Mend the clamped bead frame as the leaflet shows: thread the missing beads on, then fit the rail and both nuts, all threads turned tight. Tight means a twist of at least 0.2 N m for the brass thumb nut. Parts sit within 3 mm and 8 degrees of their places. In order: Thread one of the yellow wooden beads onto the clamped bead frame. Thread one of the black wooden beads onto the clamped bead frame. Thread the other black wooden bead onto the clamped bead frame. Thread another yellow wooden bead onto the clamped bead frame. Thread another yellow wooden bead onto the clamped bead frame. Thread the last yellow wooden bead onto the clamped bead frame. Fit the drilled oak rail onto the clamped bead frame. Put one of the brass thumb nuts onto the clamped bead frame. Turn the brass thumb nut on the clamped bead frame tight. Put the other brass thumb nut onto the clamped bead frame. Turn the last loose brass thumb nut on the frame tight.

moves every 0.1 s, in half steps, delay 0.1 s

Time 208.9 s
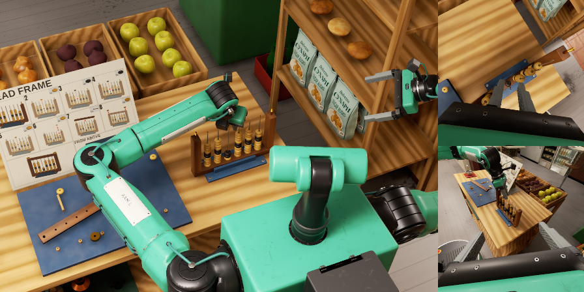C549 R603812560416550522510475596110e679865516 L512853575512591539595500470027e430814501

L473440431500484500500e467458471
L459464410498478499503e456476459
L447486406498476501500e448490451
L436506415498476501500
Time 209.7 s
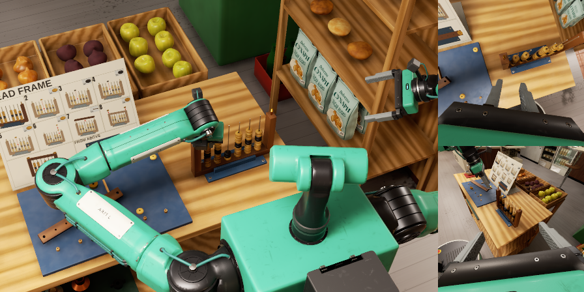C549 R603812560416550522510475596110e679865515 L489849546500592540600500502034e407813477

L419562458498478501500
L420564461498478499500
L419566463500478500500e465524422
L419566463500480500500
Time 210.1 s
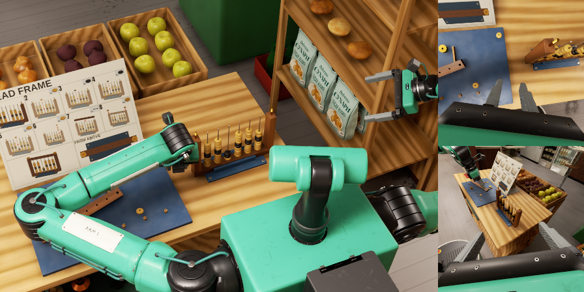C549 R603812560416550522510475596110e679865515 L471863537493592538598500518034e399819460

L419564465498480499500
L423566466498480499500
L426568467498480501500
L445562475499484502500
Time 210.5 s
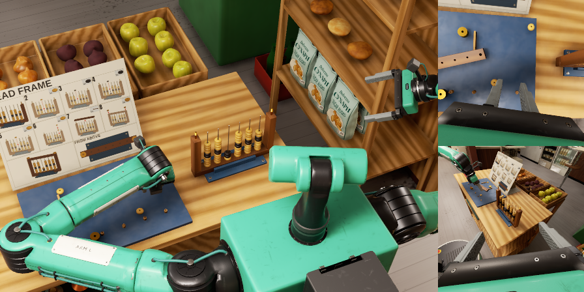C549 R602812560416550522510475596110e679865516 L453878530488593535594500533034e394825443

L472548487
L489530495500498500500
L499510498
L501500498
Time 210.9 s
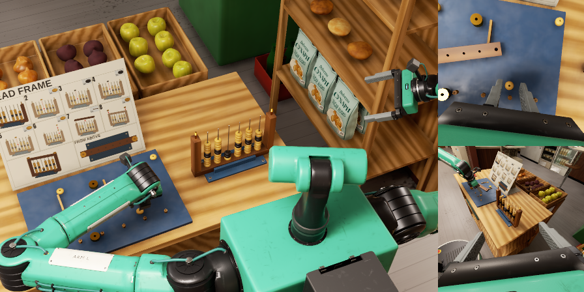C549 R602812560416550522510475596110e679865516 L447887527486593534592500539034e394828439

hold
hold
L501512498
L499526498
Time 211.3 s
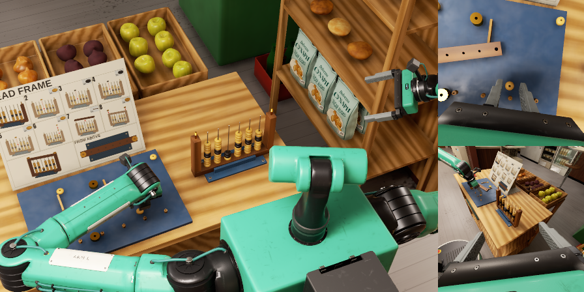C549 R602812560416550522510475596110e679865516 L448888527485593535592500538034e394828440

L499532498e501508502
L501530498e503508505
L501522498e503508505
L501512498
